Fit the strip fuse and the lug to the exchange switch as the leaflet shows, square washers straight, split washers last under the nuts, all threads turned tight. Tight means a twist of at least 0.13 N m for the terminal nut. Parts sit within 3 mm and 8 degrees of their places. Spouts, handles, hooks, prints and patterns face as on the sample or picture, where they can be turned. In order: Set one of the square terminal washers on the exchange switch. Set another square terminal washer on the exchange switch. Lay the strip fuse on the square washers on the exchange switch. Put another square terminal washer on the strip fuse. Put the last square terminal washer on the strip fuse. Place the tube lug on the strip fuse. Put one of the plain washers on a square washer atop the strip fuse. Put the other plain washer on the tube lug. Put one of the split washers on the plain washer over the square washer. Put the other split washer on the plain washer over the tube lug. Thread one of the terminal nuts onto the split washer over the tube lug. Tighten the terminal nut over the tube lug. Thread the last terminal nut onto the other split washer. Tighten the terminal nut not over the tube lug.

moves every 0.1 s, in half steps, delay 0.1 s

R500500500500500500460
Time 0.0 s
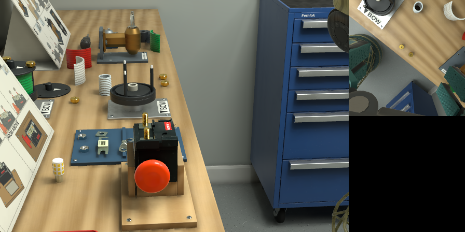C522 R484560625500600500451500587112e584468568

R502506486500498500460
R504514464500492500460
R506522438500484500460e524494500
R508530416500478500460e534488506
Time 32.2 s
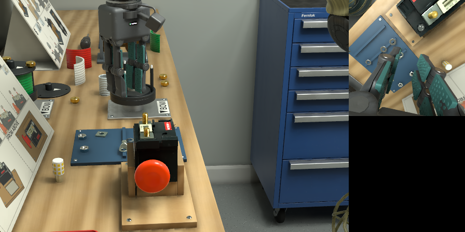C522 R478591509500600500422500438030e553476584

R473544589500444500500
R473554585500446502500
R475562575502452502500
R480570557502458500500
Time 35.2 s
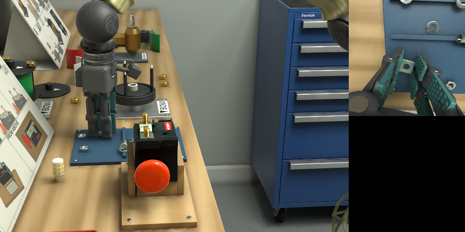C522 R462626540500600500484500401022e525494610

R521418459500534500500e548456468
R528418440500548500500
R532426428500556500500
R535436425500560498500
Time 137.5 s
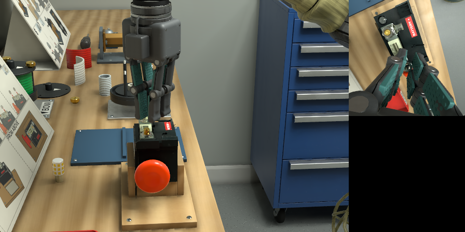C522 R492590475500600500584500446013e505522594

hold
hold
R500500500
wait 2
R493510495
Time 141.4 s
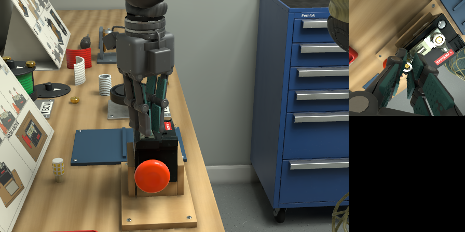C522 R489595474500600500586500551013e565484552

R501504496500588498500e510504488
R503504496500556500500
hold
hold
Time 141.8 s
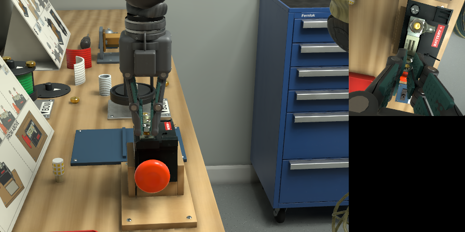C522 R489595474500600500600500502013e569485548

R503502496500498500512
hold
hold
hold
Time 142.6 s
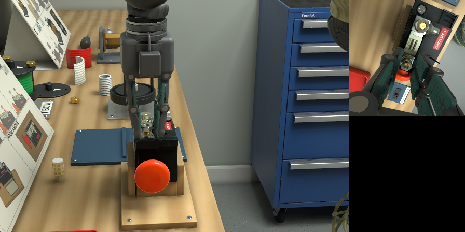C522 R490595474500600500597500525025e566484550

R500496502500386500500
R502500500500386500500e431512559
R500500500500386500500
R498500502500386500500
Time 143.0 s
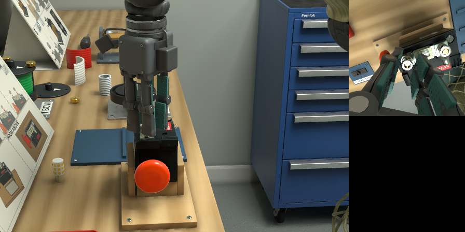C522 R490595474500600500553500585025e553485562

R500500500500388500500e432526551
R502500498500386500500
R500500500500386500500
R500500500500388500500e440536543
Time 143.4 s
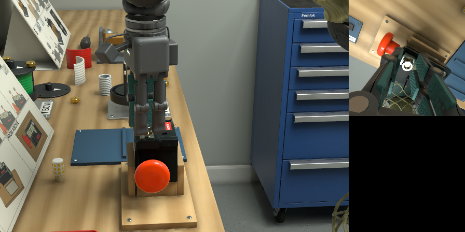C522 R489595474500600500459499591025e538490574

R502498500500384500500
R500500500500386500500
R500502500500386500500e448544532
R502500500500386500500
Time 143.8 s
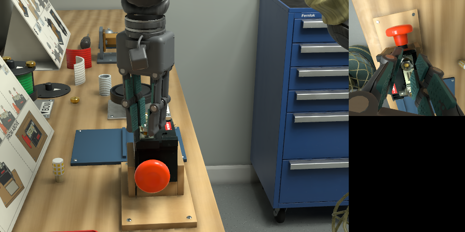C522 R489594474499600500404499527025e526498582

R500500500500386500500
R500500500500388500500e458546523
R502500498500390500500
R500502500500392500500
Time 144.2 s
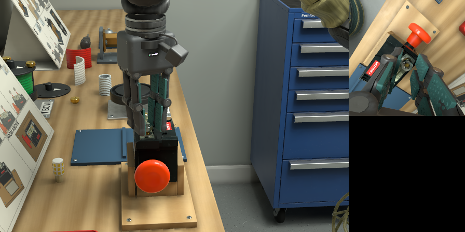C522 R489594474499600500417500445025e516508588

R500500500500392500500e467544515
R502500500500390500500
R500502500500392500500
R500500500500392500500e474540510
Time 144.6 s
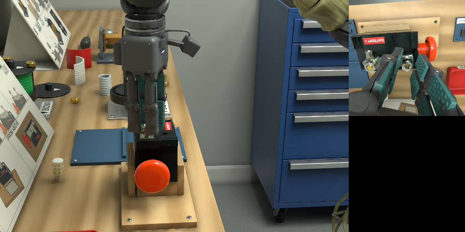C522 R489595474500600500485500401025e509517591

R502500500500394500500
R500500500500416500500
R500500498500458500500
hold
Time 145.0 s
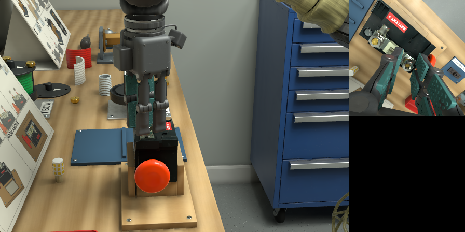C522 R489595474500600500550500414025e505524593

hold
hold
R500500500500500500475
hold
hold
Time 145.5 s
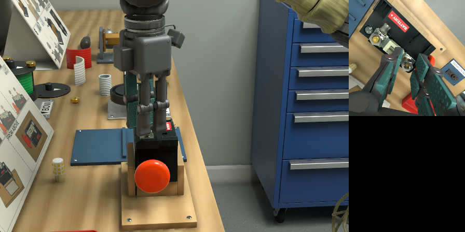C522 R489595474500600500552500414025e505524593

hold
hold
hold
R500500500500520500500e500500502
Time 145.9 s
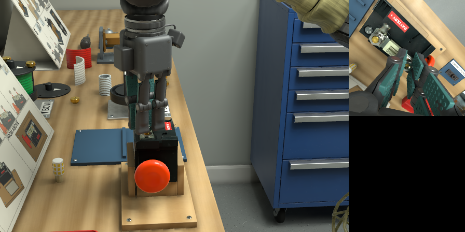C522 R489595474500600500552500414013e505524592

R500500500500562500500
R500500500500592498500
R500500500500604500500e521466493
R500500500500610500500
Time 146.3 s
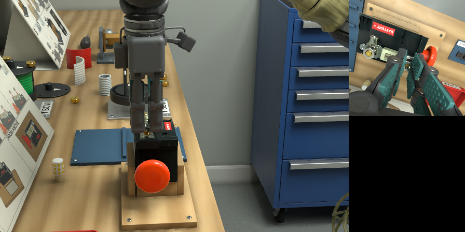C522 R489595474500600500504500400013e507521592

R500500500500608500500e526462488
R500500500502608500500
R500500500502610498500e531460483
R500500500502610500500
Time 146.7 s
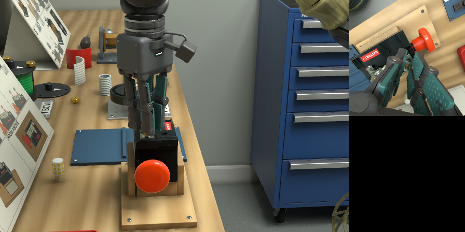C522 R489595474500600500429500430013e512513590

R500500500502610500500e538458480
R500500500502612500500
R500500500502614498500
R500500500502616498500e547458472
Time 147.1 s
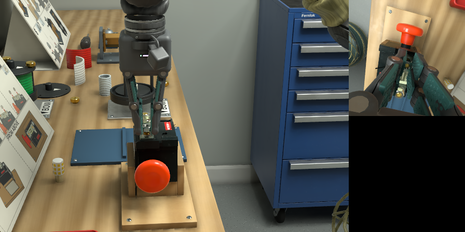C522 R489595474500600500400500496013e520504586

R500500500502616500500
R500500500502614500500e553460464
R500500500502616500500
R500500500502614500500e558466457
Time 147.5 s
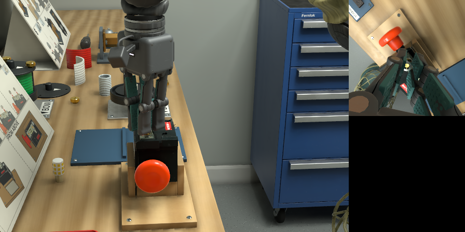C522 R489595474500600500442500581013e531494579

R500500500502614500500
R500500500502614498500
R500500500502616498500e564476448
R502500500502616500500
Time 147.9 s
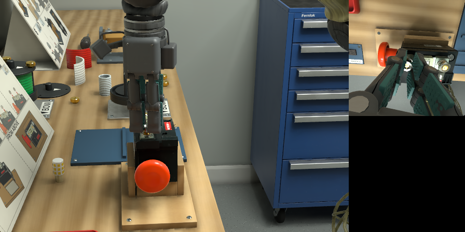C522 R489595474501600500525500597013e544487569

R502500500502614500500
R502500500502614500500e565492442
R500502500502614500500
R500502500502608498500
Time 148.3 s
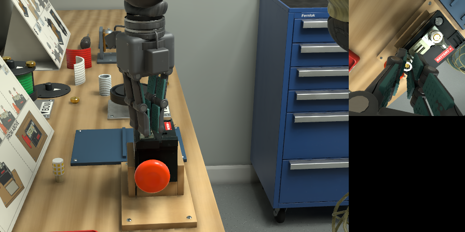C522 R489595474500600499590500543013e559484557

R500502500502572500500
R500500500502526500500
hold
R500500500
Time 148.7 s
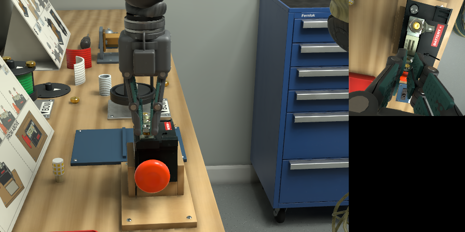C522 R489595474500600500600500502013e568484549

R500500500500500500512
hold
hold
hold
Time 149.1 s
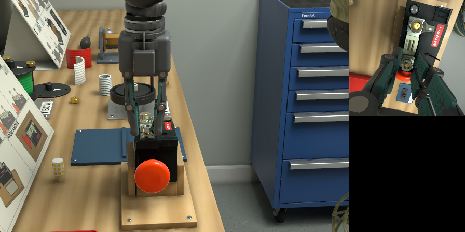C522 R489595474500600500600500501025e568484549

R502500498500494500500
R502500500500456500500e473498526
R500500500500410502500
R498500502500390502500e435502558
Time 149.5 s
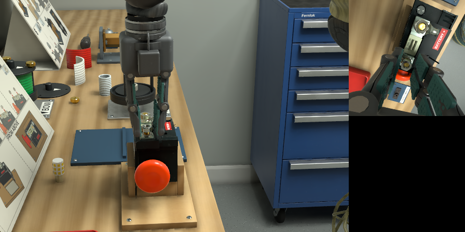C522 R490595474500600500597500525025e565484551

R500500502500386500500
R500500500500386500500
R500498500500386500500e434518556
R502498500500386500500
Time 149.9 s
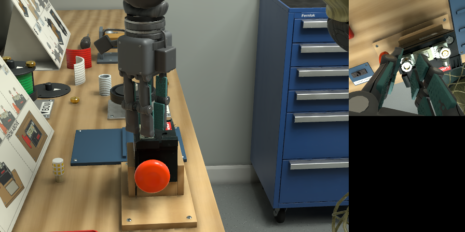C522 R489595474500600500544500590025e552485563

R500500500500386500500
R500500500500386500500e435530548
R502500498500384500500
R500500500498386500500
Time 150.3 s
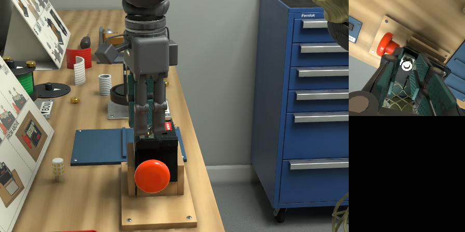C522 R489595474500600500459500591025e537491574

R500500500500386500500e443540539
R500500500500386500500
R500502500500386500500
R502500500500384500500e453546528
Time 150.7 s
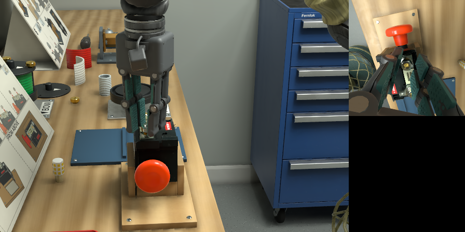C522 R489595474500600500404500527025e525499582

R502500500500388500500
R500502500498388500500
R500500498498390500500e462544520
R500498500500390500500
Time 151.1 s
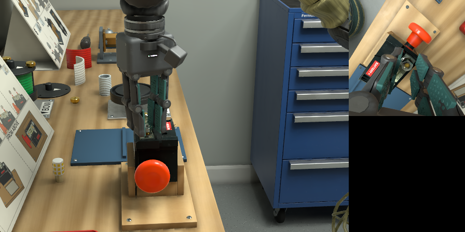C522 R489595474500600500417500445025e516508588

R500500500500392500500e467542513
R500502498500390500500
R502502500500390502500e472542511
R502500500498392502500
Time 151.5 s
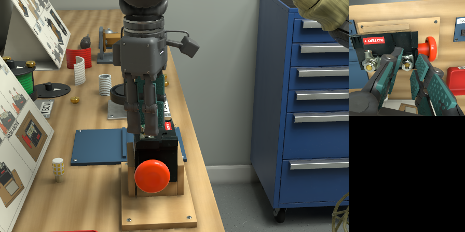C522 R489595474500600500474500403025e509518591

R500500500500396500500
R500500498500414500500e483530503
R500500498500456500500
hold
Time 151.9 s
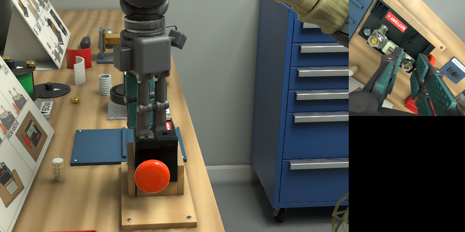C522 R489595474500600500551500414025e504525593

R502498500
hold
hold
R500500500500500500475
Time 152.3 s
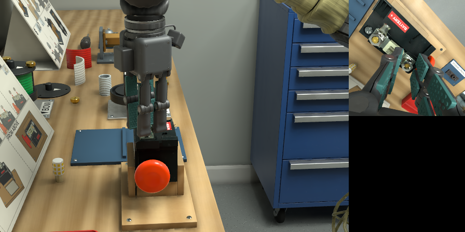C522 R489595474500600500552500414025e504526593

hold
hold
hold
R500498500500506500500
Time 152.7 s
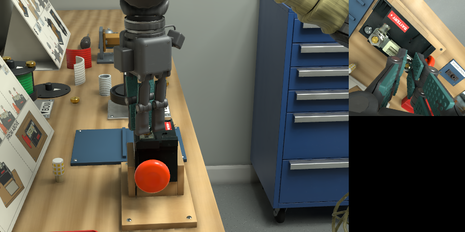C522 R489595474500600500552500415013e504526593

R500498500500540500500
R500498500500580500500e515474496
R500500500500602500500
R500500500500608500500e524464492
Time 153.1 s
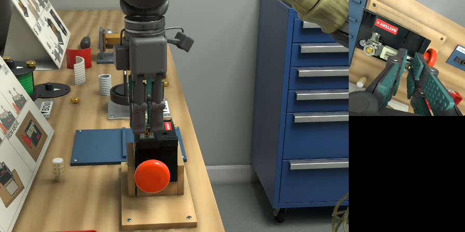C522 R489595474500600500524500403013e506523592

R500500500500610498500
R500500500500610498500e526460488
R500498500502610500500
R500498500502610500500e533460483
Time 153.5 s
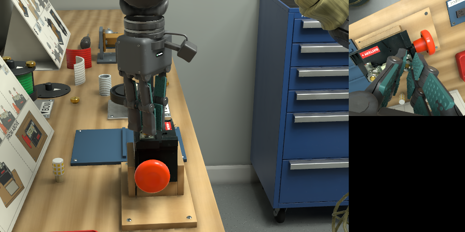C522 R489595474500600499445500417013e511515590

R500500500502610500500
R500500500502612500500
R500500500502616498500e541456474
R500500500502616498500
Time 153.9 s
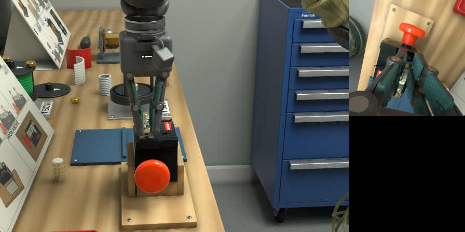C522 R489595474500600499400500497013e519505586

R500500500502614500500e545460471
R500500500502616500500
R500500500502616498500
R500500500502614500500e558462459
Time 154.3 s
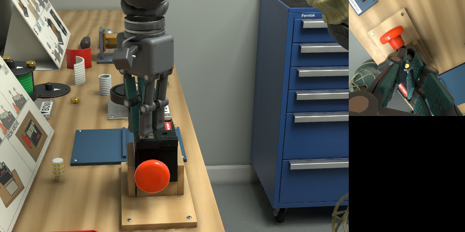C522 R489595474500600500433501574013e529496580

R500500500502614500500
R500500500502614500500
R500500500502616500500e565472450
R500500500502614500500
